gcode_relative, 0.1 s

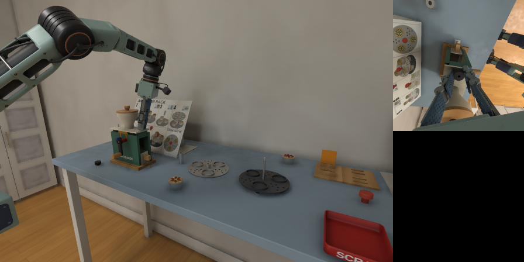R 572 -94 192, -11 24 -96, -92 -39 1, 25. Base. Camera -81 -693 373, 86 45 -25, 46 -89 -2

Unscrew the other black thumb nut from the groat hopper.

G91 G1 X0.2 Y0.0 Z-0.5 A0.1 B-0.2 C6.7 S20.1
